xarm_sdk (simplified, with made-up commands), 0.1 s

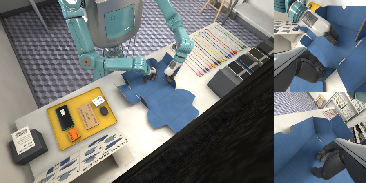R 476 2 18, 11 -9 -99, -4 100 -9, 26, tips 15 24 124, 21 63 123, 4 69 125. L 565 103 67, 22 21 -95, -9 98 20, 0, tips 15 -39 124, 20 -52 125, 4 -51 125. Base. Camera 892 -429 890, -38 32 -87, 56 83 6
right.set_servo_cartesian([476.1, 1.8, 18.0, -174.7, 6.3, -177.3])
right.set_gripper_position(231)
right.move_thumb(14.8, 24.5, 123.9)
right.move_index(20.9, 62.6, 123.5)
right.move_middle(3.9, 68.6, 124.9)
left.set_servo_cartesian([565.4, 102.9, 67.5, 168.2, 13.3, -177.6])
left.set_gripper_position(0)
left.move_thumb(15.0, -38.9, 123.7)
left.move_index(19.6, -51.6, 125.0)
left.move_middle(4.4, -51.3, 124.8)
base.move(0.0, 0.0, 0.0)

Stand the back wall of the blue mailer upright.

right.set_servo_cartesian([476.4, -2.7, 8.7, -173.7, 6.1, -177.3])
right.set_gripper_position(297)
right.move_thumb(14.7, 24.4, 123.9)
right.move_index(21.9, 76.0, 127.0)
right.move_middle(3.9, 69.6, 125.5)
left.set_servo_cartesian([549.3, 102.1, 67.5, 168.2, 14.5, -177.6])
left.move_thumb(18.3, -65.2, 111.7)
left.move_index(19.6, -33.2, 116.0)
left.move_middle(4.9, -40.6, 119.1)
